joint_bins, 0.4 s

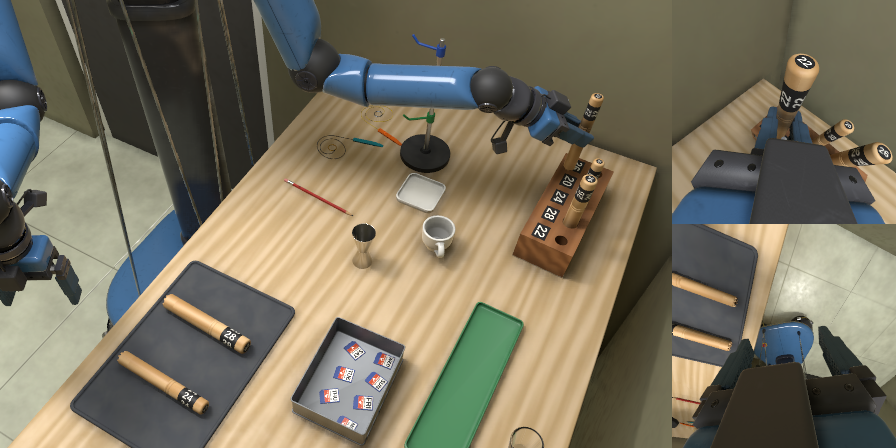R joints -14 18 94 0 -113 14, 522 -102 949, 0 0 -100, 0 -100 0, 94. L joints 72 14 86 -24 -44 28, 210 829 978, -2 87 -50, 100 2 0, 21. Torso joints 752. Base. Camera 1070 348 1793, -63 2 -78, 3 100 0

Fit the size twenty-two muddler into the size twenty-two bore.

128 127 129 128 128 128 255 96 112 150 123 120 134 0 128 128 128 128
